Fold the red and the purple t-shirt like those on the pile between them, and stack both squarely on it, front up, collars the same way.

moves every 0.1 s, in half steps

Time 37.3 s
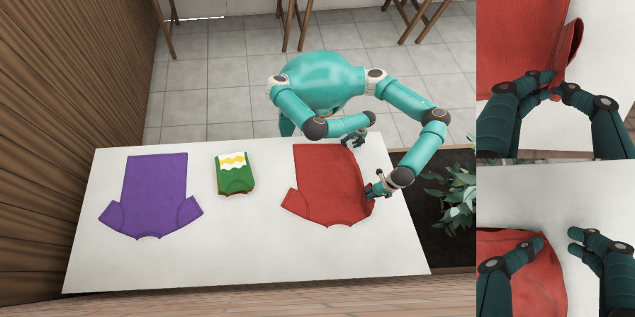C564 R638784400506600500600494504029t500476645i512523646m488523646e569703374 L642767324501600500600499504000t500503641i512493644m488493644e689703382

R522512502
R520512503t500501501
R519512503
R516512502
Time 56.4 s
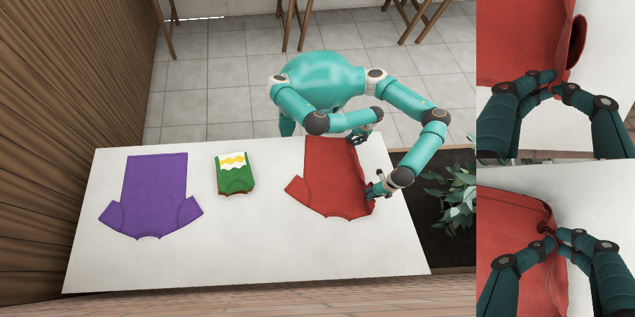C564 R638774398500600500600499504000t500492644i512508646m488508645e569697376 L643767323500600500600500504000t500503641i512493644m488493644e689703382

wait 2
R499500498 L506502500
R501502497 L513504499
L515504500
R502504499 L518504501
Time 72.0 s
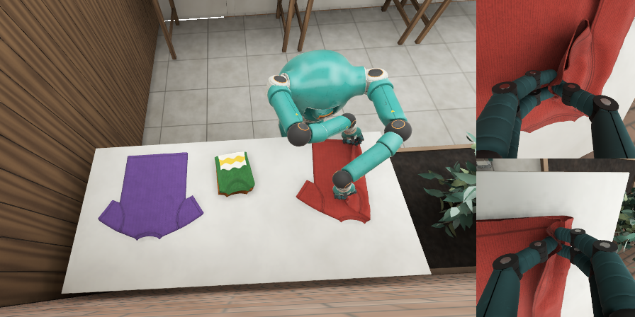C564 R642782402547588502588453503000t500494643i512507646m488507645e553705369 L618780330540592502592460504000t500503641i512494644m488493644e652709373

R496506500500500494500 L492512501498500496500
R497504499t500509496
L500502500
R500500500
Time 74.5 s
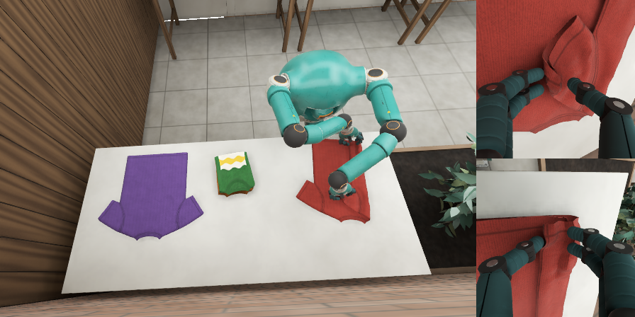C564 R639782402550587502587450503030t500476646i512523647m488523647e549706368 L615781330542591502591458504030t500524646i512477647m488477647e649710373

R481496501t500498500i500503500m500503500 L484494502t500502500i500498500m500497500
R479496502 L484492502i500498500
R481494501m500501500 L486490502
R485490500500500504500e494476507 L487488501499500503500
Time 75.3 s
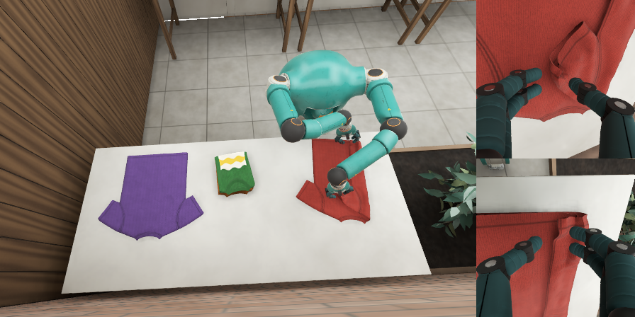C564 R632776402542591502591458503034t500474646i512525647m488525647e546698370 L610775330536593501593464504034t500526646i512475647m488475647e647707374

R492470501500500511500 L494472502501500508500
R492468501501500513500 L494472502499500509500
R494470500501500513500 L497470503499500507500
R498480501 L499480503
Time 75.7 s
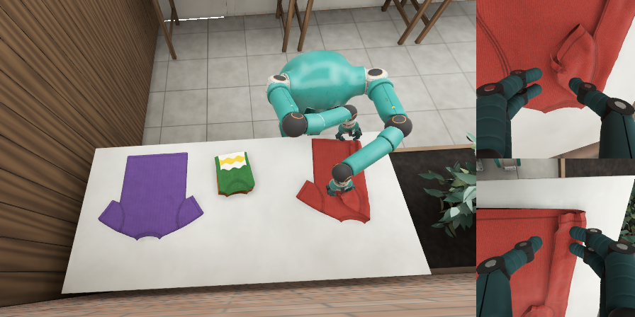C564 R631771402535594502594465503034t500474646i512525647m488525647e547692372 L609769331531595501595469504034t500526646i512475647m488475647e650703374

R498494501
hold
hold
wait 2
B500502500
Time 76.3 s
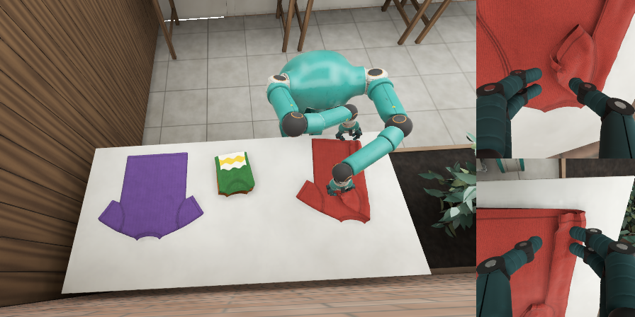C564 R631770402535594502594465503034t500474646i512525647m488525647e546692372 L609768331531595501595469504034t500526646i512475647m488475647e651703374

B498508500
B496517500
L503500501501500502500 B495524500
B494528500
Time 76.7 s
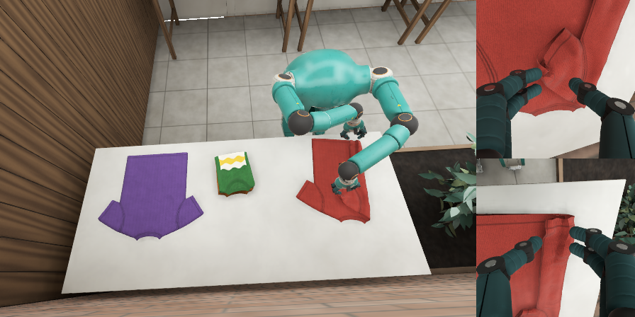C564 R638770404535594502594465503034t500474646i512525647m488525647e553692374 L617769333531595501595469504034t500526646i512475647m488475647e657703376

L502500499 B494529500
B494526500
B495521500
B497513500
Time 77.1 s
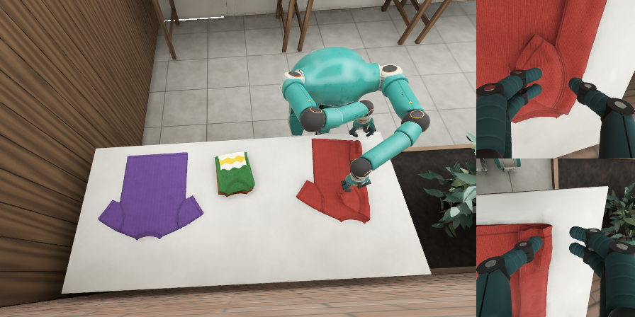C564 R649770407534594502594466503034t500474646i512525647m488525647e564692377 L628768336531595501595469504034t500526646i512475647m488475647e668703379

hold
hold
hold
hold
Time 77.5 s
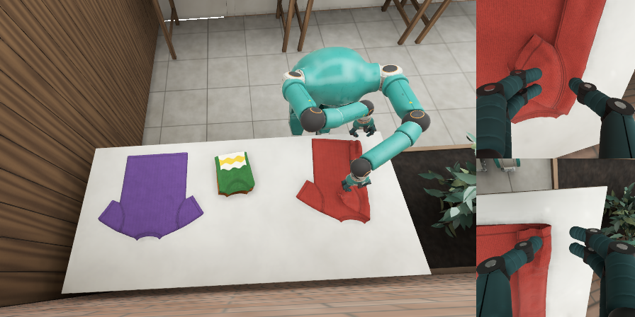C564 R649770407535594502594465503034t500474646i512525647m488525647e565692378 L627769336531595501595469504034t500526646i512475647m488475647e669703379

hold
hold
hold
R478498494500500504500 L499500503502514504500
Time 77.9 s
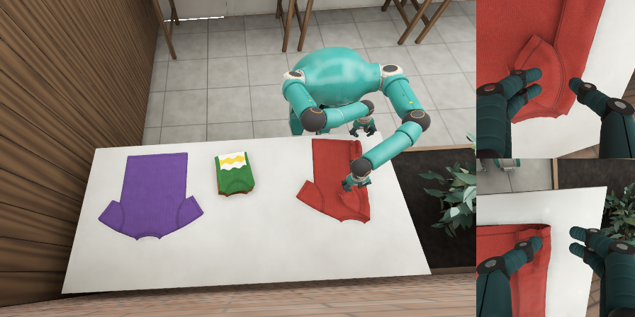C564 R649770407534594502594466503034t500474646i512525647m488525647e565692378 L627769336530595501595470503034t500526646i512475647m488475647e669703379

R457496489499500507500 L497500508503526507500m500501500
R447494487499500507500 L497498510504530509500
R449496486501500508500i500499500m500499500 L496498510504532509500
R451496485499500509500 L496500512504532509500
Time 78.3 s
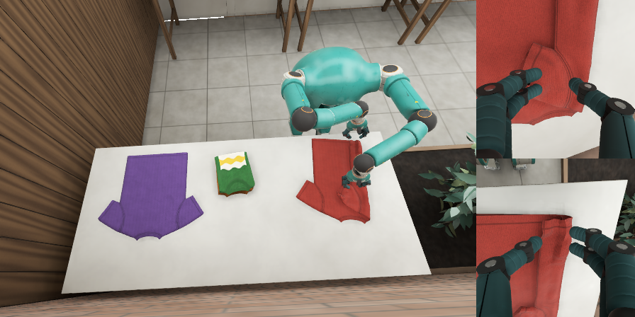C564 R638769404529596502596471503033t500474646i512525647m488525647e556691378 L626768338523597498595477479033t500526646i512475647m488475647e675703379

R451496485499500509500t500501500e460490508 L498500512506532509500i500501500
R452496483499500509500i500499500e460490508 L496500512506532510500
R454496482499500509500e462494507 L494500513504530509500
R455496484499500509500e462496507 L495500515504530509500
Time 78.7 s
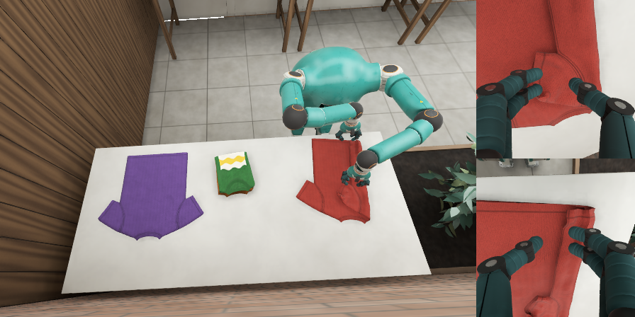C564 R627768401523597501597477504032t500475646i512524647m488524647e547689379 L625769341516599496589484457033t500526646i512476647m488475647e680703380

R455498484499500509500m500499500e464498508 L497500514504532509500t500499500m500501500
R456498481499500509500 L495498515504532509500
R458498480499500509500t500501500i500499500 L495500515504530509500
R460498482499500509500 L495500515506530509500
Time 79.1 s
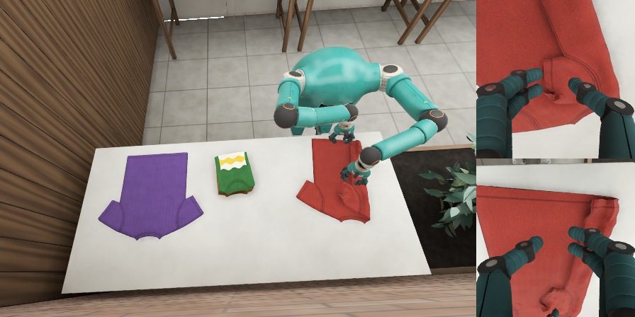C564 R617767397517599500598483504031t500476646i512523647m488523647e539689381 L624769344508600497577492437031t500525646i512476647m488476647e686704380

R460500482499500509500 L495500515506532509500i500501500m500501500e516502502
R459500480500500506500 L494500517505532511500e519498503
R461500479500500506500 L494500517504530509500e520506503
R461500479500500506500 L492498518502532506500e511508500
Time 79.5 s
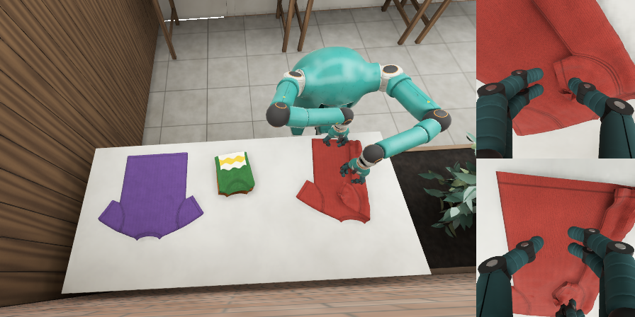C564 R609767393512599501599488504030t500476646i512523647m488523647e532690383 L623769348500600500560500420031t500525646i512477647m488477647e690704380

R461500479500500506500 L495504519503534501500e506508500
R463498478498500505500 L493500520500534500500e503498501
R465500477498500505500 L491502521499534498500
R464500476500500504500 L492502523499534498500
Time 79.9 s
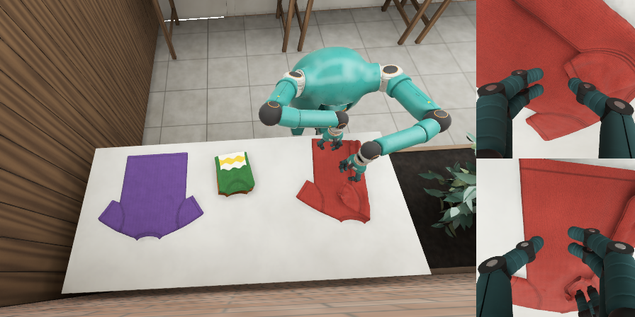C564 R601767388509600500600491504030t500476646i512523647m488523647e525691385 L621769353500600500537500407031t500525646i512477647m488477647e690705380

R463500474500500504500 L493502525500534500500
R466500475500500504500 L491502525500534500500
R466500475500500506500e481498512 L491502525500534500500
R468500474500502506500 L490502528500534500500
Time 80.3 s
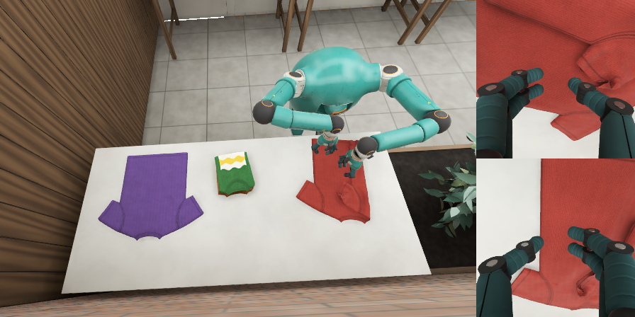C564 R593767382505600500600495504030t500476646i512523647m488523647e519692388 L619769358500600500511500401031t500525646i512477647m488477647e690706380

R470500473500502504500 L490502528500534500500
R471502475500500504500 L490504528500534500500
R472500473500500504500 L490504528500534500500
R474498472499500507500 L490504528500534500500
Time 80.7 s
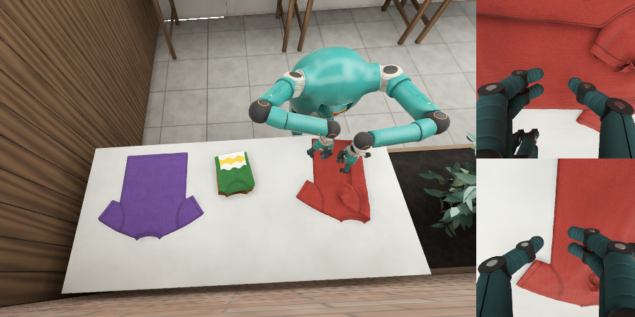C564 R587767377502600500600498504030t500476646i512523647m488523647e515693390 L617770364500600500485500401031t500525646i512477647m488477647e690707380

R474498474 L490504528500534500500e494494500
R476500473 L488502529500534500500e491496499
R475502471501502502500 L488502529499534498500e493500499
R476502469 L487502527499532498500
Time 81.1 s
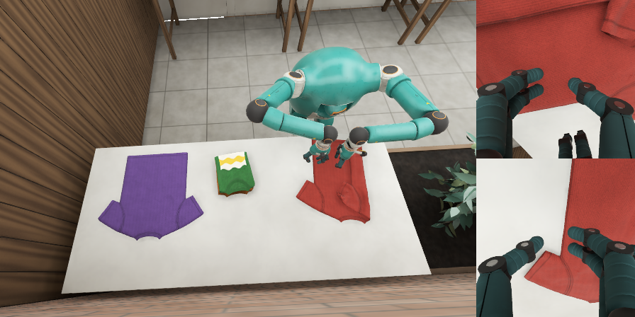C564 R582767370500600500600500503030t500476646i512523647m488523647e513694391 L614771370500600500460500408031t500525646i512477647m488477647e689706380

R476502469500502500500 L488504524500530500500
R476502469500502500500 L487504527500530500500
R478502468500504500500 L485502528500532500500
R478502468 L485502528500532500500
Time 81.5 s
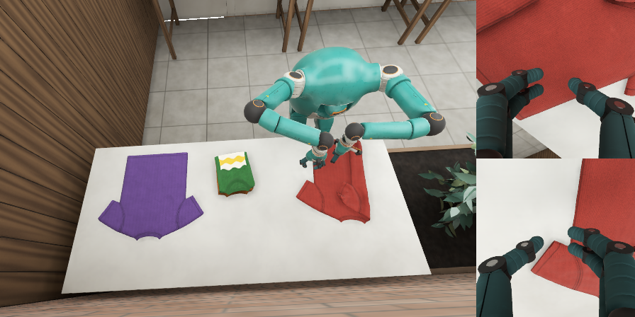C564 R577768363500600501600500501030t500476646i512523647m488523647e510696392 L611771376500600500440500420031t500525646i512477647m488477647e686707379

R479504465498502501500 L485504528500530500500
R481504464498502501500e500500500 L483504528500530500500
R482504466500502500500 L483504528500530500500
R483504468500502500500 L483502526500530500500
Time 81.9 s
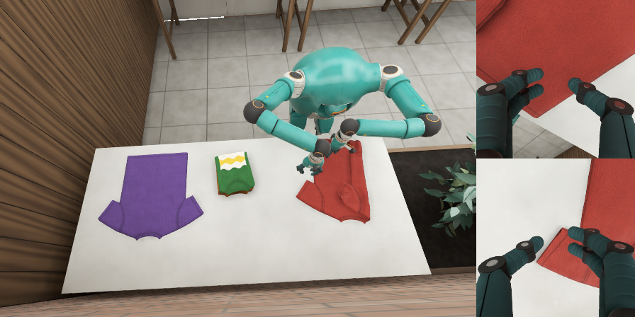C564 R573769357500600500600500500030t500476646i512523647m488523647e510697392 L608772381500600500425500434031t500525646i512477647m488477647e683708378

R483506468 L483504526500530500500e482498499
R485504467500502500500 L483504526500530500500e480496499
R487506468500504500500 L483504528500530500500
R491506471 L483504528500530500500
